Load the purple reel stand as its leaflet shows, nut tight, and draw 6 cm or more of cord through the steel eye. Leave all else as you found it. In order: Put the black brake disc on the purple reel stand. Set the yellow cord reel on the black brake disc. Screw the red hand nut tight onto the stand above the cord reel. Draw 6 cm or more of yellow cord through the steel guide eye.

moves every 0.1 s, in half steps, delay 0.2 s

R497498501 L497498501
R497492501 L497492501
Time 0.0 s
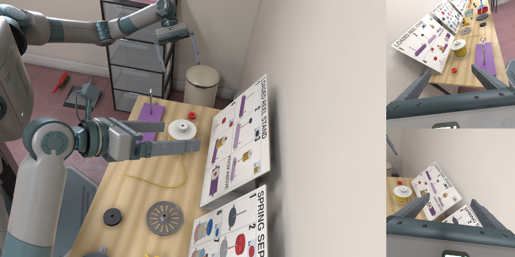C547 R506624360582537543556458429128e433660274 L507676494531551419406528481128e414685561

R497478501e504482501 L497478501e503482497
R497460501e504464501 L497460501e503464497
R496446500e502452501 L498446499e503450499
R496446500e501450503 L498446499e503448499
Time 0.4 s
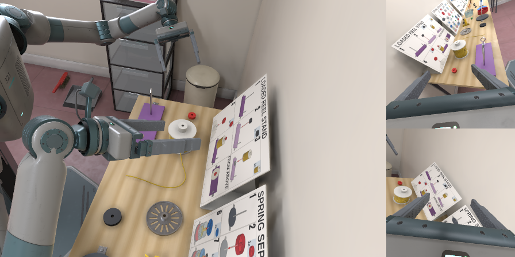C547 R506623360582537543556458429128e433659275 L507674494531551419406527481128e414684561

R497458501e499460502 L498458499e501456498
Re498478499
R498488499 L497490501
hold
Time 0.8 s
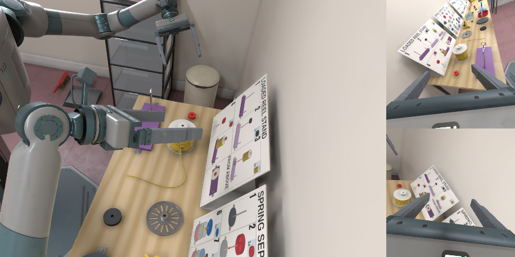C547 R506615360582537543556458429128e433652274 L507666494531551419406528481128e415676561

hold
hold
hold
R497498501
B497501497
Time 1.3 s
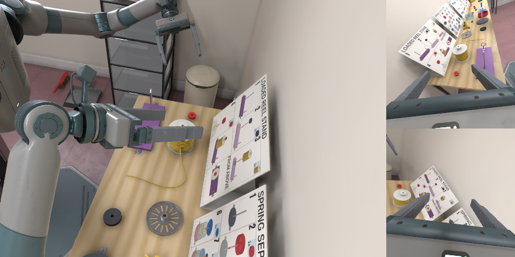C547 R506614359582537543556458429128e432650274 L507666494531551419406527481128e414675561

B487505486
B474512470
B463517457
B459519453
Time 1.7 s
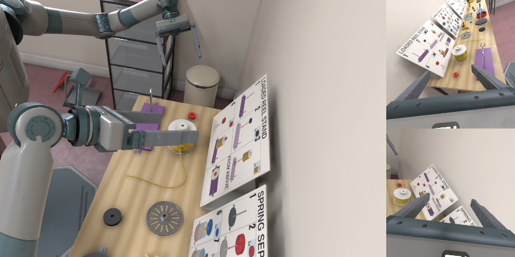C547 R502615356583537541554459427128e428650273 L507667490528551419405527484128e414675561

B464516459
B476510473
B491504489
hold
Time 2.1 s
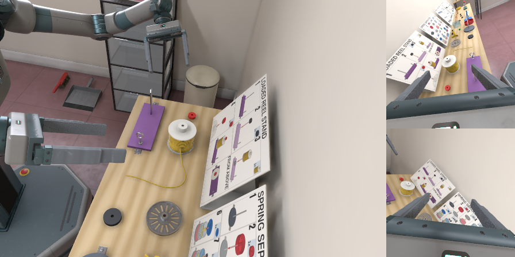C547 R471613342588536530544458421128e390650269 L494665475518551416404528496128e415675556

hold
hold
hold
hold
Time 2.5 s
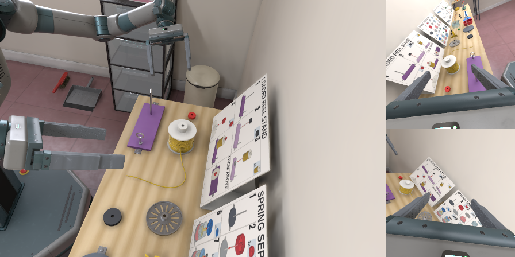C547 R473615341588537529544458420128e386650269 L497666474517551415404527497128e415675555

hold
hold
hold
hold
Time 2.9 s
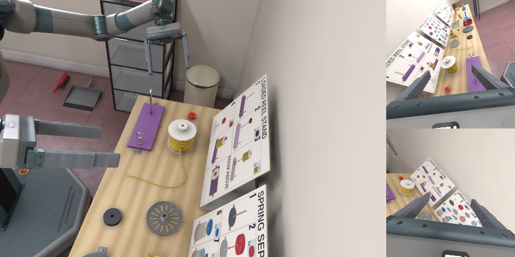C547 R472614341588537529544458420128e385650269 L495666474517551415404527497128e415675555

hold
L497498501
L500498500
L503498497501500498500
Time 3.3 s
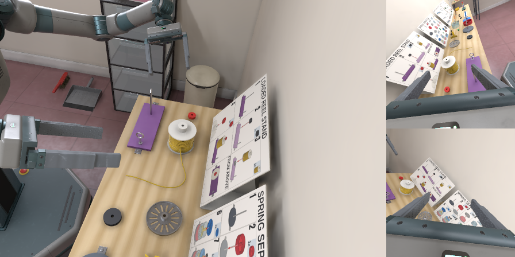C547 R472614341588537529544458420128e385650269 L495666474517551415404527497128e415675555

L507498492500498496500
L512496486500496494500
L519496480499496491500e509496493
L525492475500494489500e512494492
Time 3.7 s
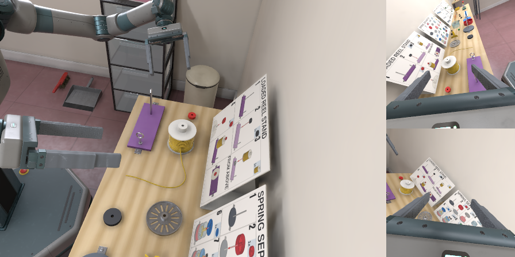C547 R472614341588537529544458420128e385650269 L496666473518551416404529497128e415675555

L529492471501494486500e513494490
L536488465500492483500e516494487
L540486460499492480500e517494485
L542482454500492478500e519492484
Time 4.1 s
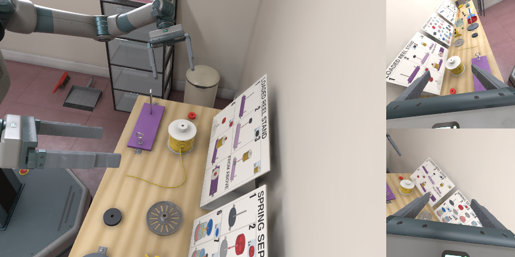C547 R472614341588537529544458420128e385650269 L501665469524550416406534494128e417674554

L544480449500492474500e520492482
L546476443499492470500e523490481
L549470438498492467500e523490479
L548462435497492464500e524490477
